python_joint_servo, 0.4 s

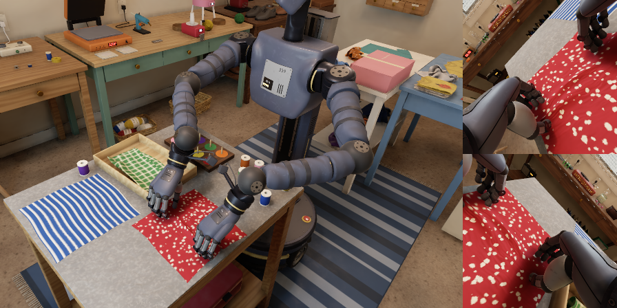R joints 78 -3 -86 50 50 -57 48, 695 90 796, 3 1 -100, 97 25 3, 32, tips 14 23 124, 21 70 125, 4 70 126, -13 69 122, -27 71 110. L joints 72 43 -76 74 63 -53 24, 693 266 795, 1 0 -100, -98 19 -1, 33, tips 15 -22 124, 21 -70 125, 4 -71 125, -12 -70 121, -27 -72 110. Torso joints 572. Base. Camera 1101 669 1525, -61 -53 -59, -69 72 7
right.servo_j([1.365, -0.051, -1.500, 0.877, 0.881, -0.996, 0.832])
right.gripper.move(0.032)
right.move_thumb(0.014, 0.023, 0.124)
right.move_index(0.021, 0.070, 0.125)
right.move_middle(0.004, 0.070, 0.126)
right.move_ring(-0.013, 0.069, 0.122)
right.move_little(-0.027, 0.071, 0.110)
left.servo_j([1.252, 0.751, -1.318, 1.291, 1.096, -0.925, 0.413])
left.gripper.move(0.033)
left.move_thumb(0.015, -0.022, 0.124)
left.move_index(0.021, -0.070, 0.125)
left.move_middle(0.004, -0.071, 0.125)
left.move_ring(-0.012, -0.070, 0.121)
left.move_little(-0.027, -0.072, 0.110)
torso.move(0.572)
base.move(0.000, 0.000, 0.000)

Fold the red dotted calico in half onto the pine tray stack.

right.servo_j([1.357, -0.040, -1.505, 0.899, 0.870, -0.999, 0.849])
right.gripper.move(0.005)
right.move_thumb(0.017, 0.043, 0.119)
right.move_index(0.020, 0.061, 0.123)
right.move_middle(0.004, 0.063, 0.123)
right.move_ring(-0.013, 0.063, 0.122)
right.move_little(-0.027, 0.065, 0.110)
left.servo_j([1.246, 0.759, -1.320, 1.304, 1.092, -0.927, 0.419])
left.gripper.move(0.000)
left.move_thumb(0.017, -0.046, 0.118)
left.move_index(0.020, -0.056, 0.122)
left.move_middle(0.004, -0.062, 0.123)
left.move_ring(-0.012, -0.063, 0.122)
left.move_little(-0.027, -0.065, 0.110)
